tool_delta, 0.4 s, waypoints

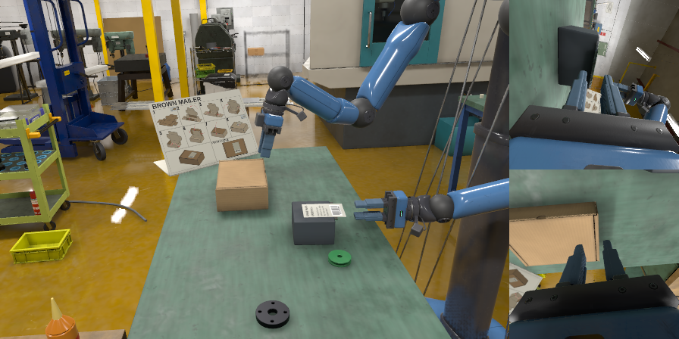R 13 422 1157, -24 97 -4, 16 0 -99, 30. L 269 541 981, -100 0 3, 0 -100 0, 25. Base. Camera 616, -1 38 92, 100 4 0

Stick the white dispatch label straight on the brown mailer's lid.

R500500500 L499499546500500500500 B500500500
